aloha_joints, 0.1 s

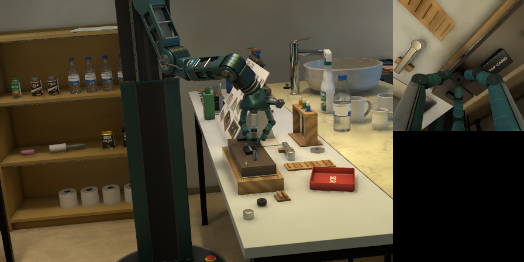R joints -39 20 76 35 -79 114, 383 328 914, 0 -1 -100, 23 -97 1, 29, tips 0 -23 152, 19 11 152, -19 11 152. Torso joints 828. Base. Camera 1933 43 1373, -96 6 -26, 8 99 -7
[-0.688, 0.349, 1.328, 0.619, -1.380, 1.996, 0.19, 0.000, -0.023, 0.152, 0.019, 0.011, 0.152, -0.019, 0.011, 0.152, 0.828, 0.000, 0.000, 0.000]

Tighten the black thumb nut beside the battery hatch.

[-0.670, 0.470, 1.127, 0.691, -1.642, 1.536, 0.21, 0.000, -0.025, 0.152, 0.021, 0.012, 0.152, -0.021, 0.012, 0.152, 0.827, 0.000, 0.000, -0.001]
